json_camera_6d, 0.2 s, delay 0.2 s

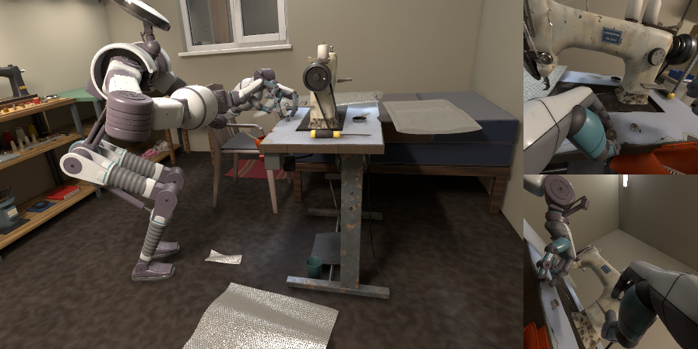R 67 -294 1372, 90 39 18, 38 -92 13, 13, tips 24 35 134, 26 82 135, 9 55 93. L 115 -280 1560, -3 95 -32, -98 4 20, 16, tips 22 -33 153, 23 -83 155, 9 -55 91. Base. Camera 1132, -8 -92 -39
{"right": {"position": [0.067, -0.294, 1.372], "rotation": [-0.219, 0.045, 0.975, 0.377, -0.918, 0.127], "gripper": 0.013, "thumb": [0.024, 0.035, 0.134], "index": [0.026, 0.082, 0.135], "middle": [0.009, 0.055, 0.093]}, "left": {"position": [0.115, -0.280, 1.560], "rotation": [-0.204, -0.320, -0.925, -0.978, 0.035, 0.204], "gripper": 0.016, "thumb": [0.022, -0.033, 0.153], "index": [0.023, -0.083, 0.155], "middle": [0.009, -0.055, 0.091]}, "base": [0.000, 0.000, 0.000]}

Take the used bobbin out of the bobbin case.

{"right": {"position": [0.068, -0.294, 1.373], "rotation": [-0.219, 0.045, 0.975, 0.377, -0.918, 0.127], "gripper": 0.013, "thumb": [0.024, 0.035, 0.134], "index": [0.026, 0.081, 0.135], "middle": [0.009, 0.055, 0.093]}, "left": {"position": [0.115, -0.277, 1.562], "rotation": [-0.204, -0.320, -0.925, -0.978, 0.035, 0.204], "gripper": 0.015, "thumb": [0.022, -0.032, 0.153], "index": [0.023, -0.083, 0.155], "middle": [0.009, -0.054, 0.093]}, "base": [0.000, 0.000, 0.000]}
